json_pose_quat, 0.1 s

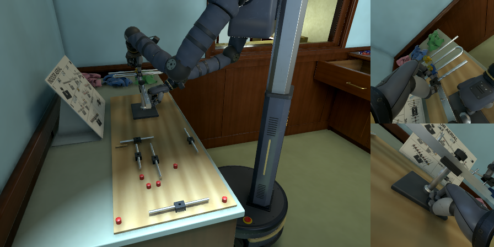R 474 166 791, 26 24 -93, 71 60 36, 0, tips 34 67 99, 20 42 63, 5 40 64, -10 37 58, -22 37 54. L 552 133 954, -1 -1 -100, -62 78 0, 7, tips 16 -33 124, 16 -65 125, 6 -45 63, -10 -43 56, -22 -42 51. Base. Camera -166 1140 1298, 37 -80 -46, -91 -42 -1
{"right": {"position": [0.474, 0.166, 0.791], "rotation": [0.068, 0.412, 0.893, 0.168], "gripper": 0.000, "thumb": [0.034, 0.067, 0.099], "index": [0.020, 0.042, 0.063], "middle": [0.005, 0.040, 0.064], "ring": [-0.010, 0.037, 0.058], "little": [-0.022, 0.037, 0.054]}, "left": {"position": [0.552, 0.133, 0.954], "rotation": [0.004, 0.331, -0.944, 0.003], "gripper": 0.007, "thumb": [0.016, -0.033, 0.124], "index": [0.016, -0.065, 0.125], "middle": [0.006, -0.045, 0.063], "ring": [-0.010, -0.043, 0.056], "little": [-0.022, -0.042, 0.051]}, "base": [0.000, 0.000, 0.000]}

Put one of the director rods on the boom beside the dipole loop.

{"right": {"position": [0.474, 0.161, 0.776], "rotation": [0.072, 0.413, 0.894, 0.158], "thumb": [0.032, 0.057, 0.107], "index": [0.020, 0.042, 0.064], "little": [-0.022, 0.037, 0.055]}, "left": {"position": [0.554, 0.133, 0.947], "rotation": [0.005, 0.331, -0.944, 0.003], "gripper": 0.000, "thumb": [0.017, -0.045, 0.120], "index": [0.017, -0.052, 0.121], "little": [-0.021, -0.041, 0.051]}}
